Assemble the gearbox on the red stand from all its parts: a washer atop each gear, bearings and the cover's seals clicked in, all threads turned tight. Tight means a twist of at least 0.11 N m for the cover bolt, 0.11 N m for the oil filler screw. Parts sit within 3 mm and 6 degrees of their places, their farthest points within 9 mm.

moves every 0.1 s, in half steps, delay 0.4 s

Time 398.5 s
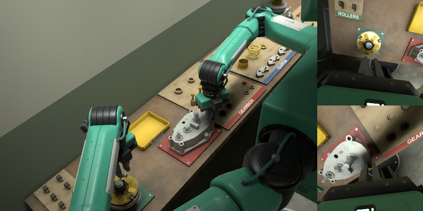C542 R528700446500600499596500528012e586644520 L456677375500600500567500574019e458629283

R503498502501622498500
R503498502501622498500
R503498502501622498500e499516494
R503498502501622498500
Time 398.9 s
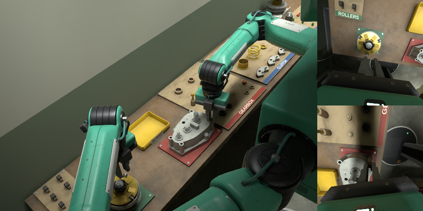C542 R528700446500600500583500445012e586648520 L456677375500600500567500574019e458629283

R503498502501620498500
R503498502501622498500
R504498501501622498500
R503498499501622498500
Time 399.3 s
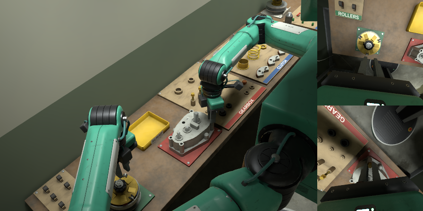C542 R528700446500600500511500401012e587652519 L456677376500600500567500574019e458629283

R503498499501622498500e501518496
R503498499501622498500
R503498499500618500500
R503498499500582500500
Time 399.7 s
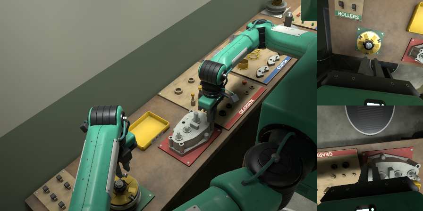C542 R528700446500600500431500427012e587657518 L456677376500600500567500574019e458629283

R503498499500536500500
R502498501500508500500
hold
R502498501500500500510
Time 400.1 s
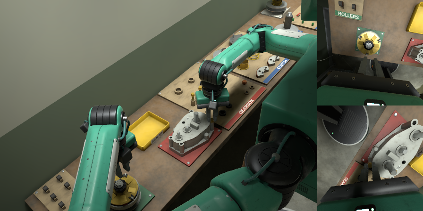C542 R528700447500600500400500503012e588661517 L456677376500600500567500574019e458629283

R502498501500500500507
R503498499500496500500
R503500499500460500500
R503500499500414500500
